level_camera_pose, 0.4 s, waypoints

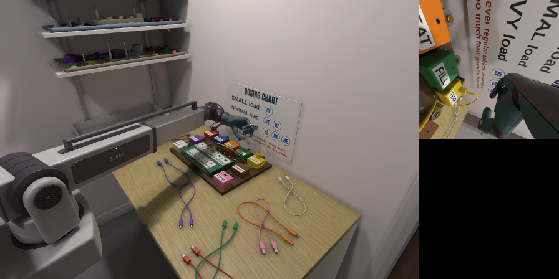R 171 540 957, 43 46 -77, 87 -1 48, 8, tips 17 29 104, 18 67 105, 6 36 87, -9 32 79, -18 32 70. Base. Camera 693, -1 49 87, 100 3 0
R543635489543546423587499548008t500500500i500500500m500500500r500500500l500500500 B500500500

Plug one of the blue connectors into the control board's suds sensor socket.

R543634487544547423587498548008i499500500l500501500 B446459501
